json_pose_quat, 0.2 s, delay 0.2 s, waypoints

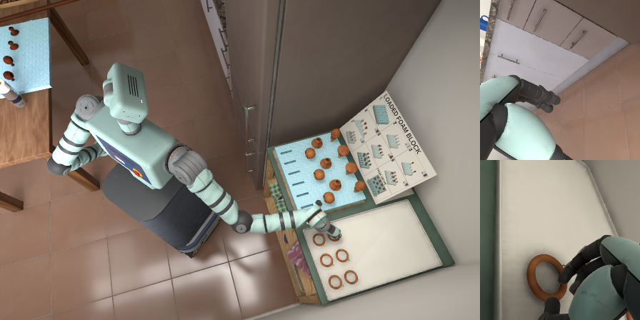R 210 -799 855, -1 0 -100, 14 -99 0, 10, tips 14 23 90, 14 56 91, 5 37 62. L 82 383 693, 17 29 -94, -98 8 -16, 81, tips 13 10 103, 18 -89 104, 3 -90 105. Base. Camera -207 -668 2216, 33 26 -91, 57 -82 -3
{"right": {"position": [0.210, -0.799, 0.855], "rotation": [0.000, -0.997, -0.072, 0.003], "gripper": 0.010, "thumb": [0.014, 0.023, 0.090], "index": [0.014, 0.056, 0.091], "middle": [0.005, 0.037, 0.062]}, "left": {"position": [0.082, 0.383, 0.693], "rotation": [0.165, -0.678, 0.715, 0.046], "gripper": 0.081, "thumb": [0.013, 0.010, 0.103], "index": [0.018, -0.089, 0.104], "middle": [0.003, -0.090, 0.105]}, "base": [0.000, 0.000, 0.000]}

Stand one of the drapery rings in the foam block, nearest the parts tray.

{"right": {"position": [0.211, -0.799, 0.830], "rotation": [-0.001, -0.998, -0.069, -0.002], "middle": [0.005, 0.037, 0.063]}, "left": {"position": [0.083, 0.384, 0.692], "rotation": [0.164, -0.678, 0.715, 0.046]}, "base": [0.000, 0.001, 0.001]}
